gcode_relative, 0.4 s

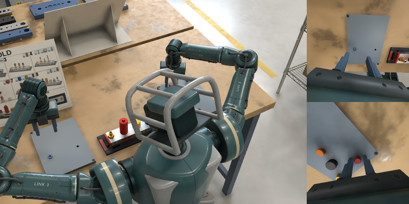R 482 -280 31, 0 0 -100, 52 85 0, 30. L 378 314 145, 1 0 -100, -19 -98 0, 50. Base. Camera -505 400 1138, 60 -36 -72, -48 -87 3

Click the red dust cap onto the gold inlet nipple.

T1 G91 G1 X0.0 Y-0.1 Z-0.3 A0.0 B0.0 C0.0 S0.0
